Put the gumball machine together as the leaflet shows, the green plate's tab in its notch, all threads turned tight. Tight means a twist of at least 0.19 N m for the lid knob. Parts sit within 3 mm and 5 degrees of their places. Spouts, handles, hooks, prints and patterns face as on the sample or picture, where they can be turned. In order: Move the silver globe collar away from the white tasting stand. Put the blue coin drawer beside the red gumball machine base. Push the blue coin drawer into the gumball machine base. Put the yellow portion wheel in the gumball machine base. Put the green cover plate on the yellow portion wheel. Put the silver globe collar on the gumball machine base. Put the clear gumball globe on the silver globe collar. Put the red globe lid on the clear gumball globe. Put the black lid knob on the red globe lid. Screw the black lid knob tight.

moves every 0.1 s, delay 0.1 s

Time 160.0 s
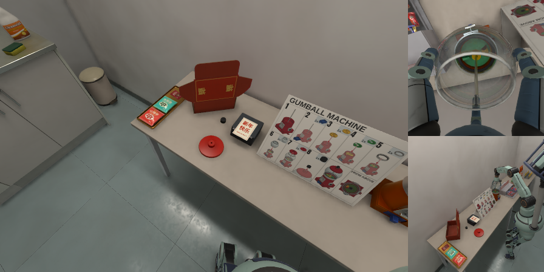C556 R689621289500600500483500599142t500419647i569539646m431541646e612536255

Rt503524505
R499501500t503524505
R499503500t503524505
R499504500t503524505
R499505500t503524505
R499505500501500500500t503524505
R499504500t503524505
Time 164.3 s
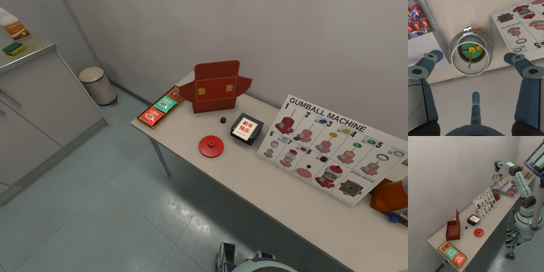C556 R683595292500600501483499598116t500428647i554531647m446531647e605528253

R457500515t500509500i490494500m510494500
R452504517t500509500i490494500m510494500
R449507518500500500500t500509500i490494500m510494500
R449509519t500509500i490494500m510494500
R449510519t500510500i489494500m511494500
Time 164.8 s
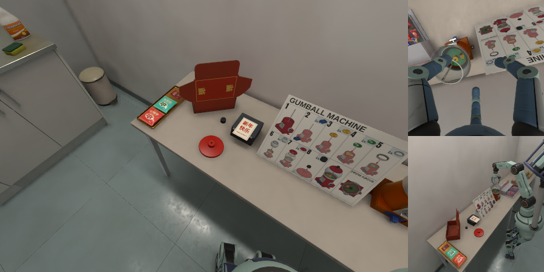C556 R658594300501600501483499598083t500443647i540523647m460523647e587516252

R449511518t500509500i490494500m510494500
R450511518t500512500i495497500m505498500
R449512518t500512500i496498500m504498500
R449513518t500512500
R449513518t500502499i496498499m504497499
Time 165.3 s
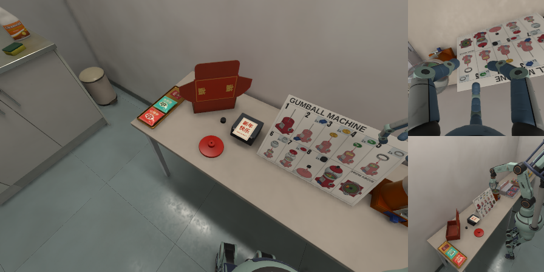C556 R630601310501600501483499599055t500459647i528516647m472517647e572510251

R450513518t500508498i488493496m512493496
R450513518t500504499i496498499m504498499
R449514518t500512497i489493495m511494495
R450514518t500500501i504502501m497502501
R450514519t500499501i507504502m493504502
